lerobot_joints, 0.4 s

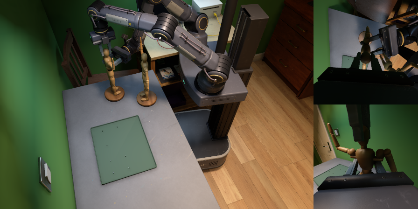R joints -27 56 -29 111 -34 -77 15, 586 0 246, 74 67 2, 67 -74 -1, 47. L joints -24 56 8 43 -25 92 -40, 585 -1 320, 0 0 -100, -95 -32 0, 29. Torso joints 583. Base. Camera 482 1011 1088, -10 -63 -77, -99 16 -1
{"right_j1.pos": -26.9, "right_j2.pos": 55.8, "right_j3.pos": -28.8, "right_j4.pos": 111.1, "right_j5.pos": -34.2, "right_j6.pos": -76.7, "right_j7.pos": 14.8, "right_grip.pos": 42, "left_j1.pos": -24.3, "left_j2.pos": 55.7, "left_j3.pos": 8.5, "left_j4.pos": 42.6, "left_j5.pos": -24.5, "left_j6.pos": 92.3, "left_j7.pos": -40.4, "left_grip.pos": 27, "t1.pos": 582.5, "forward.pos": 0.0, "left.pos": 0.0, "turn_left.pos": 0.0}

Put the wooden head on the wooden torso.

{"right_j1.pos": -26.9, "right_j2.pos": 55.8, "right_j3.pos": -28.8, "right_j4.pos": 111.0, "right_j5.pos": -34.3, "right_j6.pos": -76.6, "right_j7.pos": 14.8, "right_grip.pos": 57, "left_j1.pos": -24.3, "left_j2.pos": 55.6, "left_j3.pos": 8.5, "left_j4.pos": 42.6, "left_j5.pos": -24.5, "left_j6.pos": 92.5, "left_j7.pos": -40.4, "left_grip.pos": 47, "t1.pos": 582.7, "forward.pos": -0.1, "left.pos": 0.1, "turn_left.pos": 0.0}
